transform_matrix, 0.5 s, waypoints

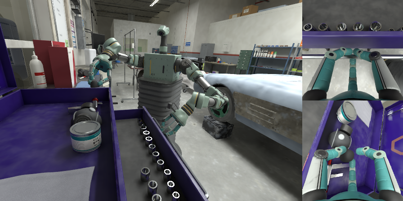R 741 -19 283, 75 19 -63, 52 -76 39, 31, tips 0 -27 146, 16 9 144, -23 12 146. L 595 283 38, 52 -51 -69, -37 -86 36, 8, tips 0 10 146, 9 -4 144, -14 -7 147. Camera 1188 506 427, -84 -43 -33, -47 88 5
right matrix: 0.407 0.515 0.754 0.741 0.617 -0.764 0.189 -0.019 0.674 0.388 -0.628 0.283; gripper: 0.031; thumb: 0.000 -0.027 0.146; index: 0.016 0.009 0.144; middle: -0.023 0.012 0.146
left matrix: 0.773 -0.366 0.517 0.595 -0.067 -0.859 -0.508 0.283 0.630 0.359 -0.688 0.038; gripper: 0.008; thumb: 0.000 0.010 0.146; index: 0.009 -0.004 0.144; middle: -0.014 -0.007 0.147

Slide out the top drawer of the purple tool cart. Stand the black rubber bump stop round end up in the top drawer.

right matrix: 0.270 0.660 0.701 0.683 0.687 -0.642 0.340 0.104 0.674 0.390 -0.627 0.234; gripper: 0.016; thumb: 0.000 -0.022 0.144; middle: -0.019 0.006 0.144
left matrix: 0.775 -0.367 0.514 0.550 -0.070 -0.859 -0.508 0.331 0.628 0.357 -0.691 0.039; gripper: 0.000; thumb: 0.000 0.006 0.144; index: 0.006 -0.004 0.144; middle: -0.007 -0.004 0.143
